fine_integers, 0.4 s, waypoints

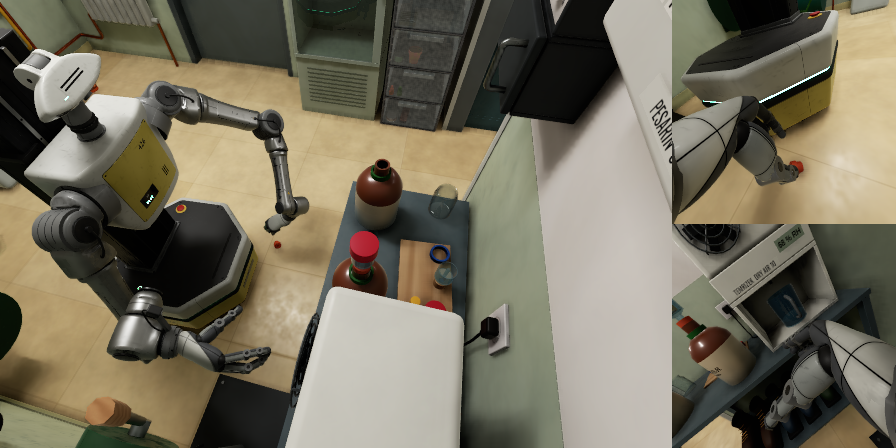R 554 -375 729, 63 68 -37, 73 -69 -3, 104, tips 9 -10 133, 25 112 135, 7 113 135, -11 113 131. L 346 224 166, -18 24 -95, 78 63 1, 32, tips 13 -18 134, 16 -84 135, 7 -47 81, -11 -43 72. Base. Camera 789 -525 1474, -11 52 -85, 99 17 -2
55427,-37469,72852,-20972,-8802,-14012,10370,876,-997,13307,2490,11224,13492,653,11267,13535,-1139,11307,13135,34573,22358,16583,-12343,-25840,-2045,3180,1315,-1771,13436,1639,-8400,13528,706,-4741,8075,-1062,-4350,7161,0,0,0

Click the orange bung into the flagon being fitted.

55426,-37477,72857,-20971,-8804,-14003,10370,877,-994,13308,2491,11222,13493,655,11266,13535,-1140,11305,13136,33874,20059,5834,-12827,-25707,-1892,3180,1359,-1743,13440,1643,-8380,13530,705,-4734,8076,-1085,-4351,7188,22,-14,-2
